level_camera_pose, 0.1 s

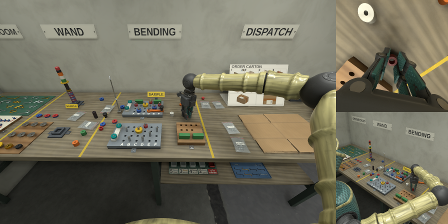R 121 512 649, 0 100 1, 87 0 49, 20. Base. Head 7 37. Camera 1322, 0 60 80, 100 0 0
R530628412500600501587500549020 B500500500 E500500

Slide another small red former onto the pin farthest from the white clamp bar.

R528620410500600501587500549000
